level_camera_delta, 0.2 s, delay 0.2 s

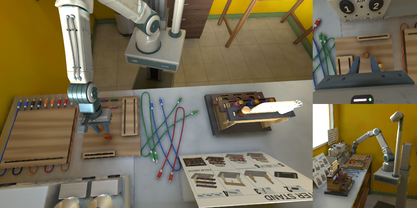R -230 611 135, 2 94 -35, -100 -1 -7, 30. Base. Camera 740, 1 92 40, 100 -1 0

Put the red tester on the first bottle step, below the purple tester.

R494514497500500500500 B500500500
